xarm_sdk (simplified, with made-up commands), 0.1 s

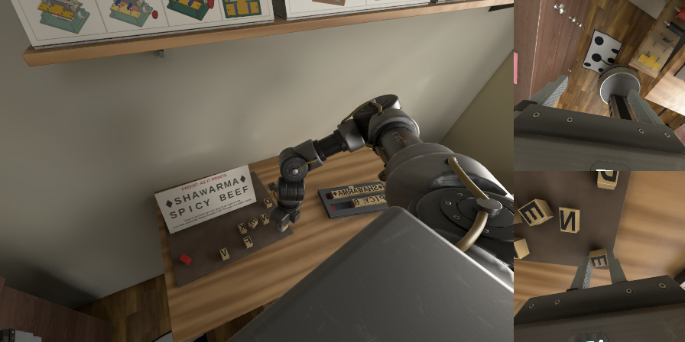R 384 -352 33, 0 0 -100, 20 -98 0, 29. L 399 345 203, 0 0 -100, 0 -100 0, 110. Base. Head -35 47. Camera 115 -45 744, 56 -39 -73, -57 -82 0
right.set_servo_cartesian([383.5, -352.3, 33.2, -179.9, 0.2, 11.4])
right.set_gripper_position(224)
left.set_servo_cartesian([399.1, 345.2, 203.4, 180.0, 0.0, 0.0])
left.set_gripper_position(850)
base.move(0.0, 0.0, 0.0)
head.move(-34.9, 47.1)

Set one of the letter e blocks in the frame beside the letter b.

right.set_servo_cartesian([382.7, -355.4, 55.0, -179.6, -0.2, 9.9])
right.set_gripper_position(161)
left.set_servo_cartesian([399.1, 345.0, 203.6, 180.0, 0.0, 0.0])
base.move(0.0, -0.1, 0.0)
